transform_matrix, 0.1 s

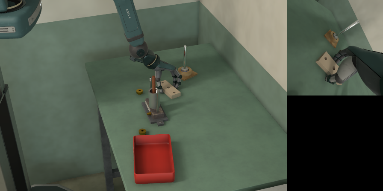R 618 154 17, 13 -18 -98, 86 52 2, 55, tips 15 11 125, 24 82 125, 6 82 126. Base. Camera 577 -1511 1090, -3 83 -55, 100 1 -4
matrix: -0.500 0.857 0.126 0.618 0.838 0.515 -0.180 0.154 -0.219 0.016 -0.976 0.017; gripper: 0.055; thumb: 0.015 0.011 0.125; index: 0.024 0.082 0.125; middle: 0.006 0.082 0.126
base: 0.000 0.000 0.000

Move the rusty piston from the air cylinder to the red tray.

matrix: -0.500 0.857 0.126 0.618 0.838 0.515 -0.180 0.153 -0.219 0.015 -0.976 0.024; thumb: 0.015 0.012 0.125; middle: 0.006 0.083 0.125
